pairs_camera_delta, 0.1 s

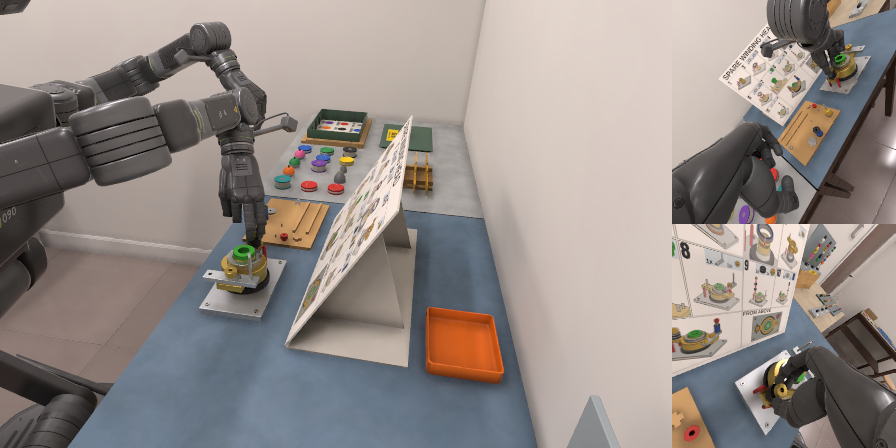R -154 9 861, -4 87 50, 27 49 -83, 17, tips 14 30 124, 24 62 125, 6 63 125, -10 43 56, -22 42 51. L -213 -214 1082, -3 87 50, -82 -31 49, 18, tips 16 -23 107, 17 -70 108, 6 -44 74, -10 -40 66, -22 -39 59. Base. Camera 533, 3 -87 -50

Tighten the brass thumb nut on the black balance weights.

R: position x=+0 y=+0 z=-1 rotation rx=+1.0 ry=-20.5 rz=-11.7 grip=-1 thumb thumb_x=+0 thumb_y=+0 thumb_z=+0 index index_x=+0 index_y=+0 index_z=+0 middle middle_x=+0 middle_y=+0 middle_z=+0 ring ring_x=+0 ring_y=-1 ring_z=+0 little little_x=+1 little_y=-1 little_z=+1 | L: position x=+0 y=+0 z=+0 grip=+1 thumb thumb_x=+0 thumb_y=+0 thumb_z=+0 index index_x=+0 index_y=+0 index_z=+0 middle middle_x=+0 middle_y=+0 middle_z=+0 ring ring_x=+0 ring_y=+0 ring_z=+0 little little_x=+0 little_y=+0 little_z=+0 | base forward=+0 left=+0 turn_left=+0.0
